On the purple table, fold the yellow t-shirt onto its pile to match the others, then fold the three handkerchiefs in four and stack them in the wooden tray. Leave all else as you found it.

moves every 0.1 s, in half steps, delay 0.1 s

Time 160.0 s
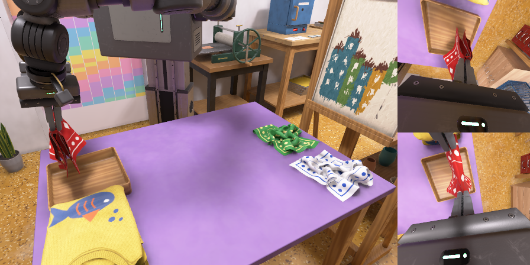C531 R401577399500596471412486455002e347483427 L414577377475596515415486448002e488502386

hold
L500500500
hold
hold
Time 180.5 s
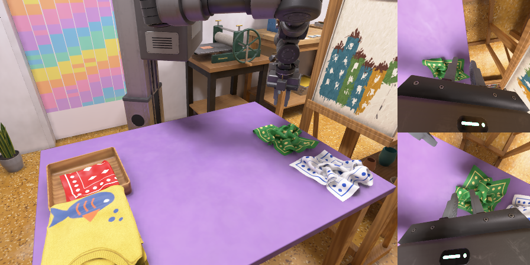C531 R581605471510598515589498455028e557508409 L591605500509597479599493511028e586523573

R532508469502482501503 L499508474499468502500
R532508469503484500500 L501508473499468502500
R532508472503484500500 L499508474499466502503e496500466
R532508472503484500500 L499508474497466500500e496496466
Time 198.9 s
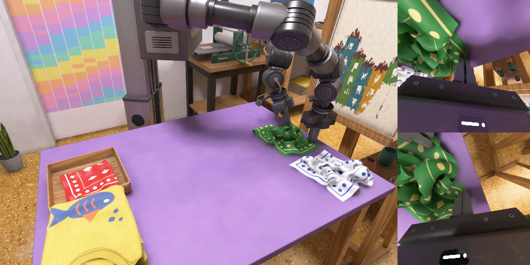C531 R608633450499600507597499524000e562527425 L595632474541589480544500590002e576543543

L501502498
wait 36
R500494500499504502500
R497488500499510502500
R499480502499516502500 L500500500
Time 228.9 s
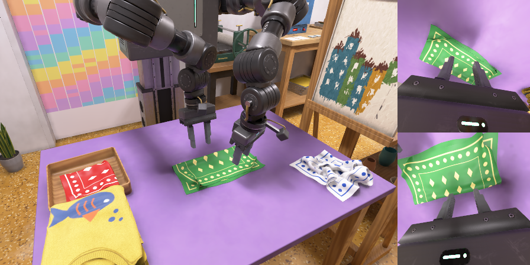C531 R502618421511597480411500455044e465517392 L531616400488598518432506427044e558514438

R522506514496500499500 L476510492500532507500e468518493
R523506515 L475512493501534506500e459522491
R522508514498500499500 L479512494501530506500e463524492
R517506511 L482510494501524506500e468522496
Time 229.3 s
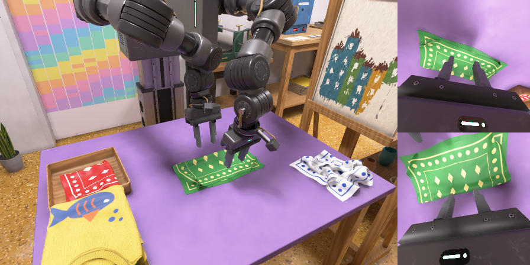C531 R507619424511597477411500455044e470519396 L526619398488597521417502445044e551519437

R514506508498500499500 L485508496502516504500e472516496
R511504506 L490506497500512503500
hold
hold
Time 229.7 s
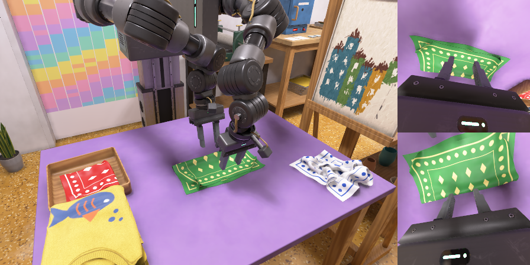C531 R509620425512597477411500455044e473520398 L523620397488596523411500455044e545522436

L500500500
hold
R500502500
R500506500 L499504502
R501510498 L500510503
R504516498 L501518506
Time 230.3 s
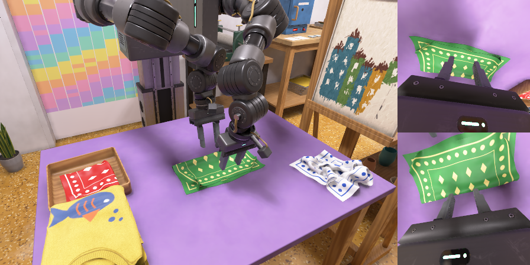C531 R509621425512597477411500455044e473521399 L523621397488597523411500455044e545522436

R507522498e503512502 L502524507
R508530496e504518505 L503530510e503532502
R508534496 L501534511
R508532496 L501534511
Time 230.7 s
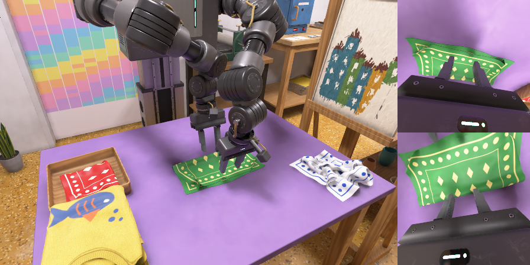C531 R510625424512597477411500455044e474524399 L523625398488597523411500455044e545526436

R505528496 L501526508
R504520495 L501520506
R503514500e492520497 L501514506
Re494516498
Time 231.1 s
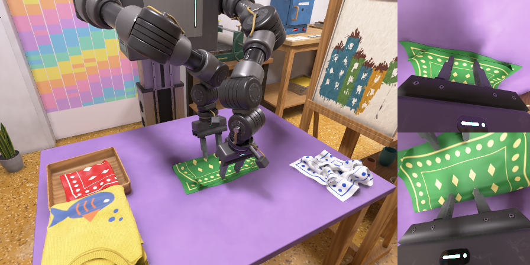C531 R512631424512597477411500455044e474528400 L524631400488596523411500455044e546531437

hold
R500500500
hold
L500500500
R500502500 L500502500
R500504500 L499504502
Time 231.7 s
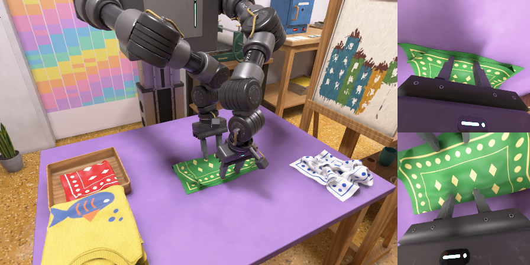C531 R512632424512597477411500455044e473530400 L524632401488597523411500455044e546532437

R501506498 L499506502
L499506502
R500504500 L499506502
R501506498 L499506502
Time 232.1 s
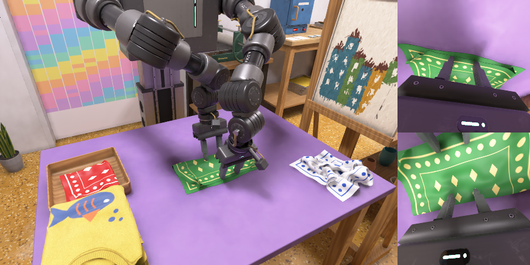C531 R512633423512597477411500455044e473531400 L524633401488597523411500455044e546532437

L499506502
R500504500500500500492 L499506502500500500492
hold
hold
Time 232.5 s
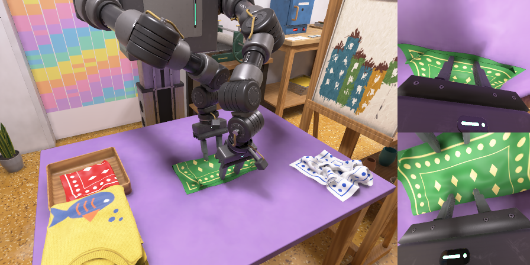C531 R512633423512597477411500455040e473531400 L524633401488597523411500455044e546532437

R500506497
R500506497502500501497 L500506500500500500496
hold
R500504500500500500494 L500506500500500500495
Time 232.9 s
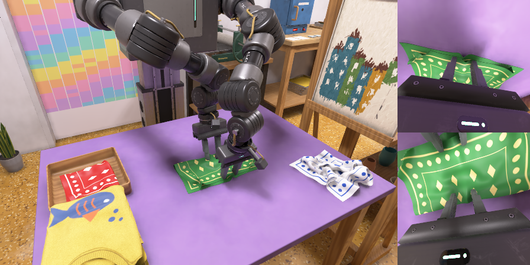C531 R512633423512597477411500455034e473531400 L523633401489597523411500455033e546532437

hold
R500506500
hold
R498506499500500500495 L500504500502500501494
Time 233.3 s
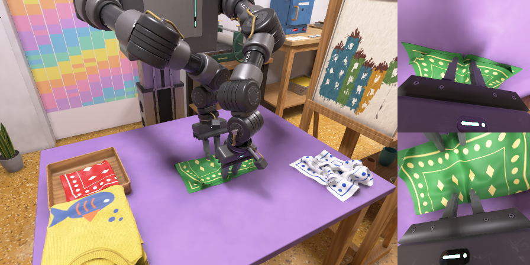C531 R512633423512596477411500455028e473531400 L523633401489597522411500455028e546532437

hold
R498506499502500501495 L501506498500500500496
hold
R500506500500500500495 L500506500500500500494
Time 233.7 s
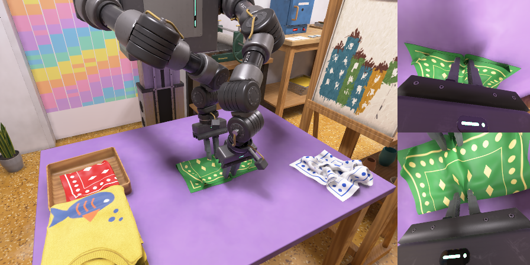C531 R512633423512597477411500455019e473531400 L523633401488597523411500455019e546532437

hold
R500506500502500501494 L501506498500500500494
hold
R500506500500500500497 L500506500500502500497
